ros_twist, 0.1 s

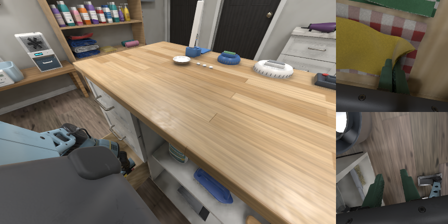R 239 -459 499, 0 -1 -100, -100 0 0, 31. L 321 470 184, 1 0 -100, 100 0 1, 3. Base. Head 42 42. Camera 261 56 1044, 55 50 -67, 67 -74 0

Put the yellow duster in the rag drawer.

right_twist: {linear: {x: 0.000, y: 0.000, z: 0.000}, angular: {x: 0.00, y: 0.00, z: 0.00}}
right_gripper: {position: 0.031}
left_twist: {linear: {x: 0.011, y: -0.002, z: -0.007}, angular: {x: 0.00, y: 0.00, z: 0.00}}
left_gripper: {position: 0.000}
cmd_vel: {linear: {x: 0.000, y: 0.000}, angular: {z: 0.00}}
head: {pan: 0.00, tilt: 0.00}
